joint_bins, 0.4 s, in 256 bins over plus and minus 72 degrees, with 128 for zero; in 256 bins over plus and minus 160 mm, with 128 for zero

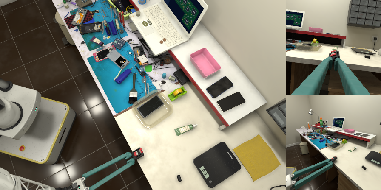R joints 29 42 120 -77 -79 18, 970 -60 3, 70 70 -12, 71 -71 0, 7. Torso joints 165. Camera 1048 -115 1179, -8 35 -93, 96 27 1

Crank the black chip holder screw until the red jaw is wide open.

127 128 132 136 126 65 0 128
